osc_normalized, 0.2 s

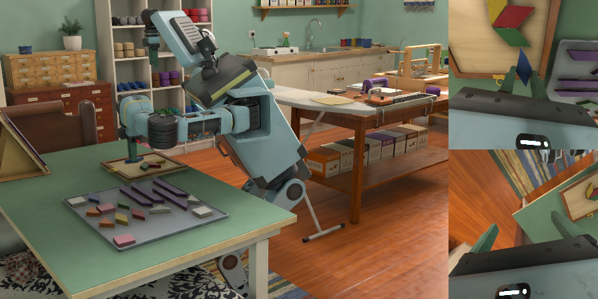R 293 -403 1196, 0 0 -100, 0 100 0, 110. L 463 61 901, 0 1 -100, -15 99 1, 30. Base. Camera 646 1889 1455, -28 -92 -28, -96 29 -1

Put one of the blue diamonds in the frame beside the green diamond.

[0.000, 0.000, 0.000, 0.000, 0.000, 0.000, -1.00, -0.026, -0.224, -0.086, 0.009, -0.015, 0.194, 0.51, 0.000, 0.000, 0.000]
